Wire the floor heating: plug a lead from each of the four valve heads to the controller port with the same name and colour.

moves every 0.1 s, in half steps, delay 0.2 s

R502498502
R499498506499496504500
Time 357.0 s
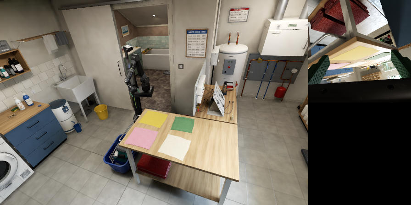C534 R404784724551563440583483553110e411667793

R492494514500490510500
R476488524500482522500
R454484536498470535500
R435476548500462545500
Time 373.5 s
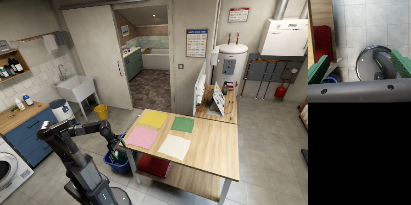C534 R419736431529595489465500406110e316662423

B434487506
B437488506
B441489506
B444489505
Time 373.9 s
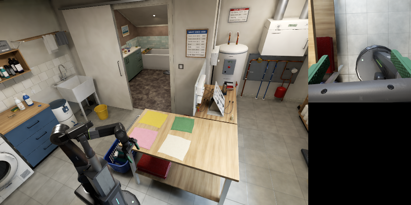C534 R443736423529595490467500406110e336662415

B448490505
B453491505
B458492504
B463493503
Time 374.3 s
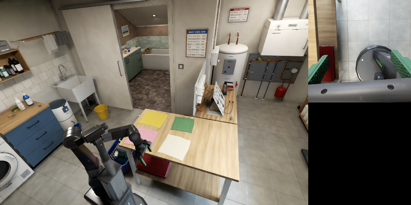C534 R466736417529595490468500405110e360662407

B468494503
B474495503
B480496502
B485497501
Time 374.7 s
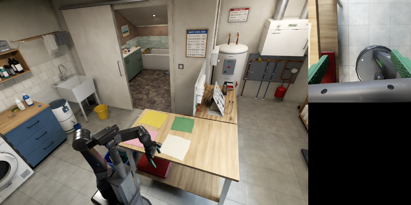C534 R483736412529595491469500405110e378662401

B491498501
hold
B496501501
B491501503
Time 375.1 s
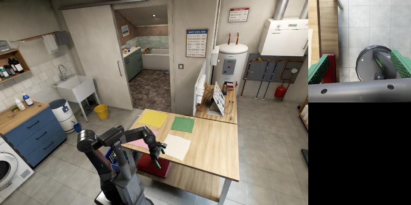C534 R488736411529595491470500405110e382662399

B485502505
B479503508
B474503510
B468504512
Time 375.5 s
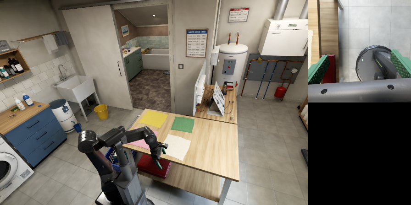C534 R491736410529595491471500404110e385662397

B463504513
B458505515
B453505517
B449506519
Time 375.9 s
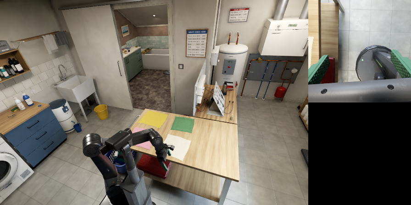C534 R503736404530595492474500403110e400662387

B445506521
B441506522
B437507523
B435507524
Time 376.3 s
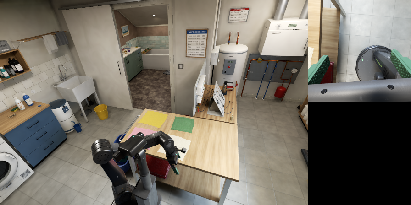C534 R518736398530595494479500402110e414662377

B432507525
B430507526
B428508527
B427508527
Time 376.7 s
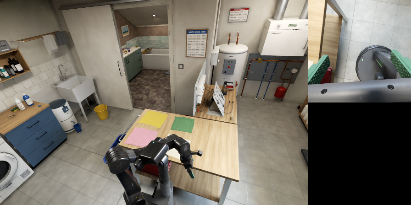C534 R541736391531595496486500401110e438662363

B426508527
B425507528
B425507528
B426508527
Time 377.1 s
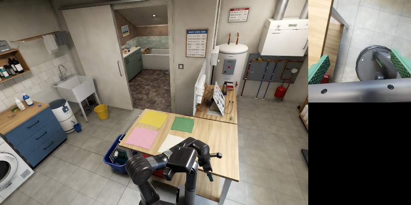C534 R567736385531595498494500400110e467662348

B427508527
B428508527
B430507526
B433507525
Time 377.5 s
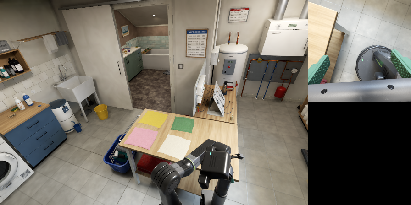C534 R594736382531595501503500400110e497662337

B435507524
B438507523
B442506521
B446506520
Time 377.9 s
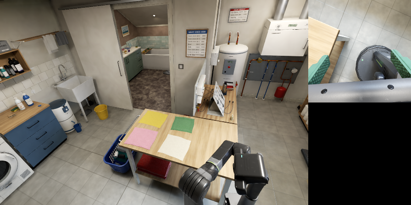C534 R619736380531595503510500401110e526662328

B450506518
B455505517
B460504515
B464504513
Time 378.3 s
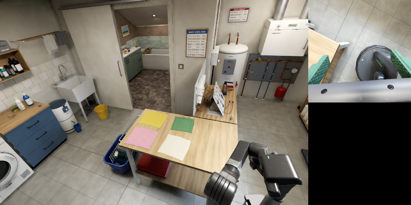C534 R639736381530595505516500401110e549662322

B469504511
B475503509
B481502507
B487502505
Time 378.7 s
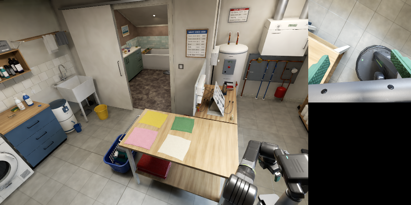C534 R653736381530595506520500402110e565662320

B493501503
B496500502
B494500505
B487501511
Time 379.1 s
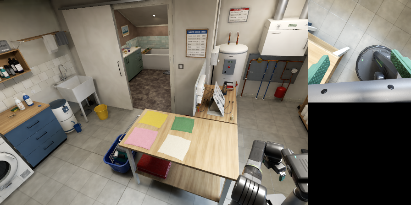C534 R658736382530595507522500402110e572662319

B479502518
B471502524
B464502530
B457503535
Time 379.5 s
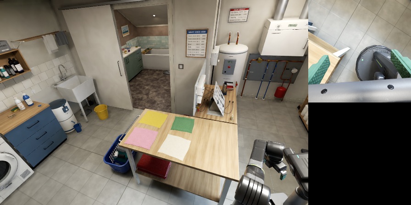C534 R660736384530595508525500403110e577662318

B451503541
B446503545
B441502549
B436502553
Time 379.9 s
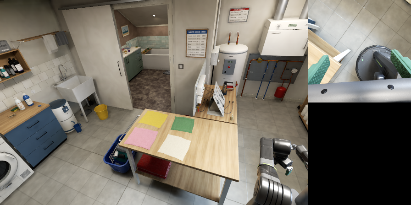C534 R672736391529595511535500406110e595662317

B432502556
B430503558
B429503560
B428502561
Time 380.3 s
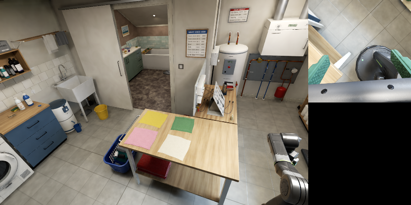C534 R687736403527595515549500413110e623662319

B428502560
B429502559
B430503558
B433503556
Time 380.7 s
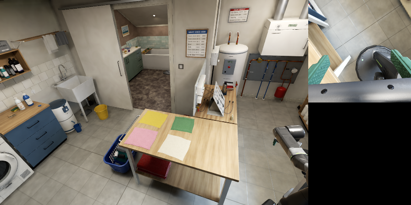C534 R702736421524595520564500423110e654662326

B437503553
B441502549
B446502545
B451502541
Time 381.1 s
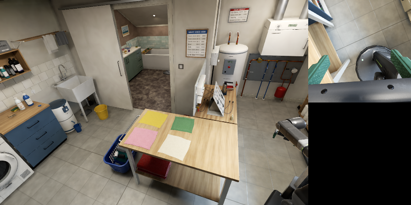C534 R714736441520595524577500436110e687662340

B458502536
B465502530
B472502523
B479502517
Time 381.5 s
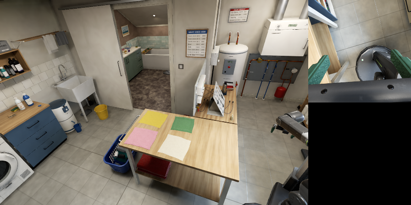C534 R718736454517595526583500445110e700662349

B487501511
hold
hold
hold
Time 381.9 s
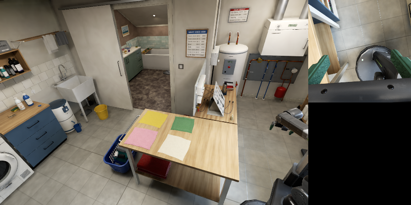C534 R720736461515595526586500449110e708662355

hold
hold
B498499499
B494497498
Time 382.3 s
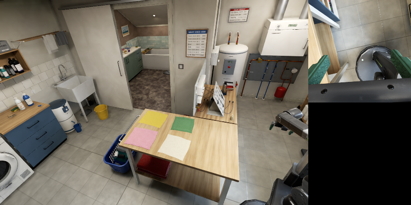C534 R720736461516595527586500449110e707662355

B487494495
B480491492
B473488489
R500500500 B467486487
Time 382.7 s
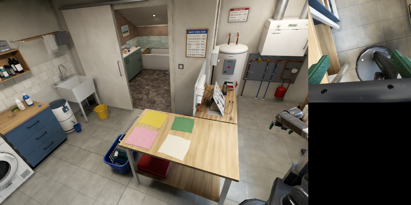C534 R721735463516595527586500449110e708662358

B461483485
B456480483
B451478480
B446477478
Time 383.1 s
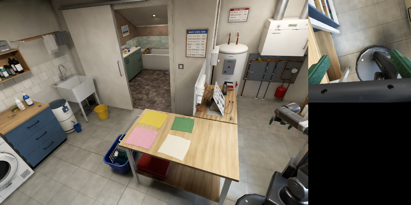C534 R731735479517595526584500445110e714662377

B442475477
B439474476
B437473475
B435472474
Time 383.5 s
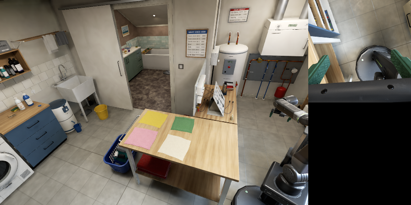C534 R744736500518595525580500440110e720662396

B433471473
B433471473
B433471473
B434472474
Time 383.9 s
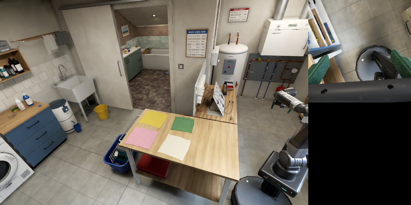C534 R764736526520595523575500434110e732662424

B436473475
B439473476
B442474476
B446476478
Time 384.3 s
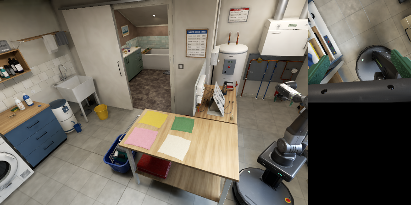C534 R789736554522595521569500428110e750662458

B450479480
B455481482
B460483484
B466485487
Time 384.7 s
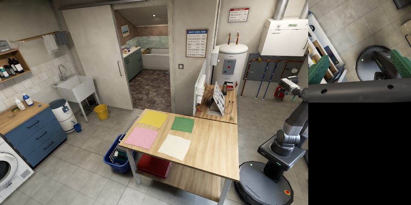C534 R806736571523595520565500424110e760662474

B473487489
B480490492
B486494494
B493497497
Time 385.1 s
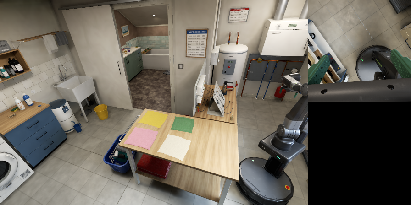C534 R821736583524595519562500421110e770662490

B497497497
B498493494
B496486488
B493478481
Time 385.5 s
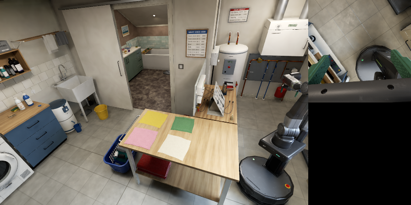C534 R823736585524595519561500421110e772662492

B489471474
B487465468
B485459463
B483454458
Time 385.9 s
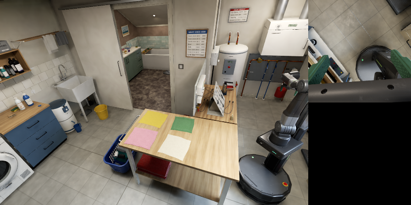C534 R826735592525595518557500418110e770662502

B480449453
B478444449
B477440446
B476437443
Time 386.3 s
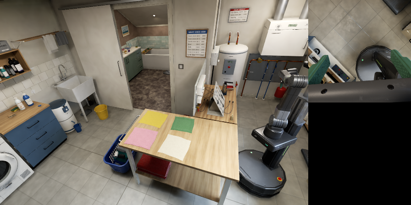C534 R837735609528595514544500410110e769662531

B475435441
B474434439
B473433438
B473432438
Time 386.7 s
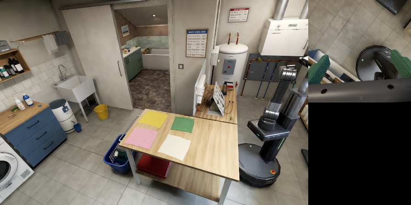C534 R851736626529595509530500405110e771662555

B473433439
B474435440
B475437442
B477439445
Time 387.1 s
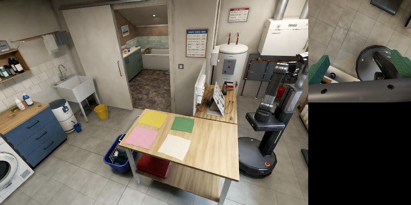C534 R871736643531595504512500401110e779662588

B478443448
B480447452
B482452456
B484457461
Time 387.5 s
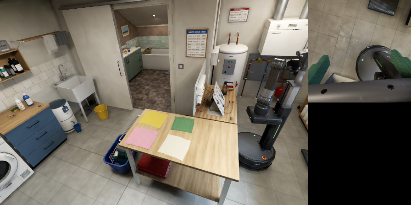C534 R891736655531595499496500400110e792662616

B486463467
B489469473
B492476478
B494483484
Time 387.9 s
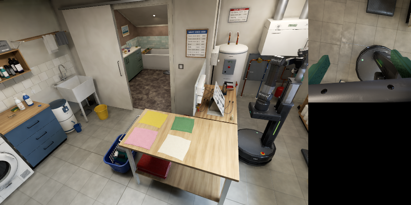C534 R907736661530595495484500401110e804662635

B497491491
hold
hold
hold
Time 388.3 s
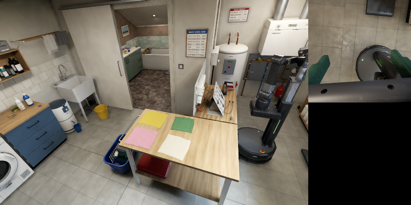C534 R914736663530595493479500402110e809662642

hold
R495498515500496500500
R486496535500490500500
R477494567500480498500
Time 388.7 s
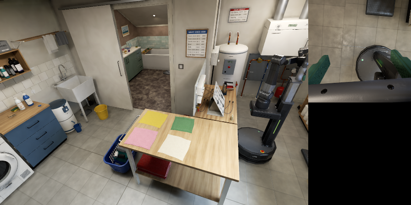C534 R914736663530595494479500402110e809662642

R470494597500472498500
R461494614502466500500
R452494622502464500500
R442494622502462498500
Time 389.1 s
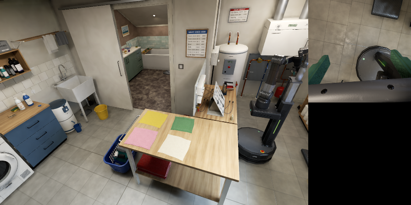C534 R910735676531595497492500400110e809662641

R431494619502462498500
R422494615502462500500
R417494610502462500500
R410494603502462500500
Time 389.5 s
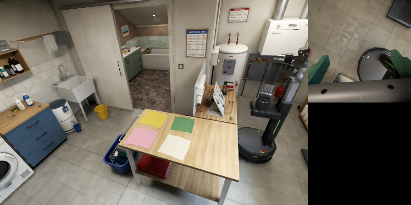C534 R899734702532594506519500402110e810662641

R403492596502462500500
R396492589502462500500
R390492582502464502500
R385494575502464502500
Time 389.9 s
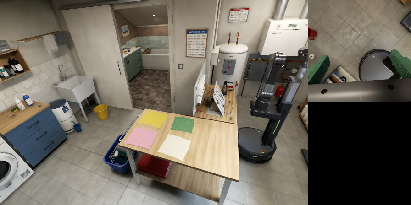C534 R878732727530594516548499412110e811662641

R382494567502462500500
R376492558502462500500
R373492550502464502500
R369492543502464502500
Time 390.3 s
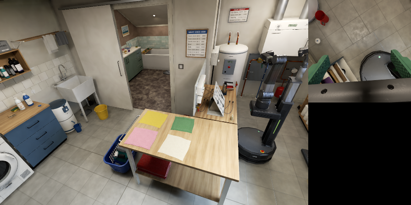C534 R857731741526594523567499426110e812662642

R368492535502464500500
R364494525502464500500
R363494516502462502500
R363492507500462502500
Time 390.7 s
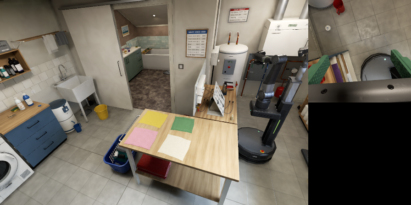C534 R830729751520593530584499446110e812662643

R364492499500464502500
R364492489502464502500
R365492481502464502500
R365492473500464502500
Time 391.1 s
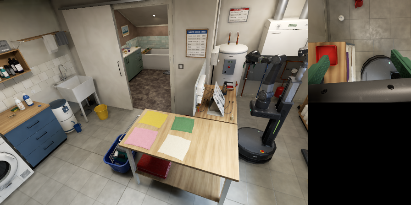C534 R797728753510593535596499473110e812662644

R368494464500466502500
R371492455502466502500
R373490449502464502500
R376490440500464502500
